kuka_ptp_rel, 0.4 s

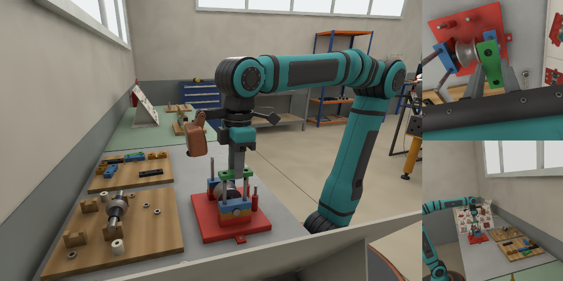R joints -13 -15 107 0 88 13, 488 97 1027, 0 0 -100, 0 100 0, 27. Base. Camera 667 551 1282, -23 -91 -34, -97 25 -1

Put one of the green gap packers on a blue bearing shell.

PTP_REL {A1 -0.04, A2 -0.01, A3 4.23, A4 0.00, A5 -4.21, A6 0.03}
GRIP(0.0)
